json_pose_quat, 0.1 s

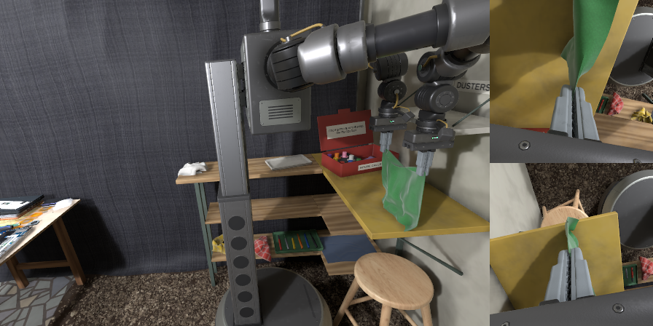R 444 -232 222, 0 0 -100, -100 3 0, 3. L 452 -20 223, 0 0 -100, -100 3 0, 3. Base. Camera -72 -891 548, 0 93 -36, 100 -4 -8
{"right": {"position": [0.444, -0.232, 0.222], "rotation": [0.001, 0.696, -0.718, 0.002], "gripper": 0.003}, "left": {"position": [0.452, -0.020, 0.223], "rotation": [0.000, 0.697, -0.717, 0.001], "gripper": 0.003}, "base": [0.000, 0.000, 0.000]}

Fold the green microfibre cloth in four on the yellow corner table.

{"right": {"position": [0.432, -0.232, 0.214], "gripper": 0.001}, "left": {"position": [0.440, -0.019, 0.215], "rotation": [0.000, 0.694, -0.720, 0.001], "gripper": 0.002}}
